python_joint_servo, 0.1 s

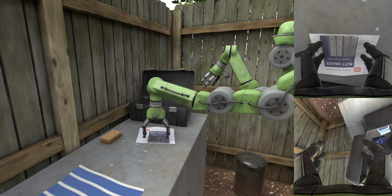R joints 25 -27 84 91 119 149 25, 464 -372 233, 52 -23 -82, 36 93 -4, 99, tips 18 -58 147, 18 58 147, -18 58 147, -18 -58 146. L joints -8 29 45 28 134 128 -17, 638 124 32, 0 0 -100, 94 35 0, 103, tips 18 60 147, 18 -59 147, -18 -59 147, -18 60 147. Torso joints 705. Camera 292 887 427, 45 -86 -23, -89 -45 -3
right.servo_j([0.434, -0.471, 1.464, 1.594, 2.084, 2.604, 0.433])
right.gripper.move(0.099)
right.move_thumb(0.018, -0.058, 0.147)
right.move_index(0.018, 0.058, 0.147)
right.move_middle(-0.018, 0.058, 0.147)
right.move_ring(-0.018, -0.058, 0.146)
left.servo_j([-0.132, 0.509, 0.793, 0.487, 2.343, 2.232, -0.305])
left.gripper.move(0.103)
left.move_thumb(0.018, 0.060, 0.147)
left.move_index(0.018, -0.059, 0.147)
left.move_middle(-0.018, -0.059, 0.147)
left.move_ring(-0.018, 0.060, 0.147)
torso.move(0.705)

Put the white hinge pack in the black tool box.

left.servo_j([-0.131, 0.504, 0.782, 0.495, 2.352, 2.218, -0.297])
left.gripper.move(0.104)
left.move_index(0.018, -0.060, 0.147)
left.move_middle(-0.018, -0.060, 0.147)
